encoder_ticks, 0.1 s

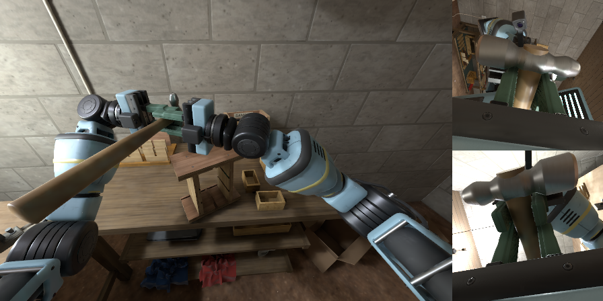R joints 95 18 -56 105 61 -29 -78, 534 118 1192, 35 94 3, 1 3 -100, 23. L joints 87 11 -9 74 114 -96 -138, 552 91 1192, -27 -96 1, 0 1 100, 25. Torso joints 409. Base. Head -4 35. Camera 201 -6 1332, 82 -6 -57, -7 -100 0
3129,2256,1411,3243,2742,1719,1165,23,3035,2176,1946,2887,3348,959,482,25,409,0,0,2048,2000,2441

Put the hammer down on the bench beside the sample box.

3129,2257,1411,3244,2741,1718,1166,0,3037,2175,1945,2887,3347,961,484,41,409,0,0,2048,2002,2441
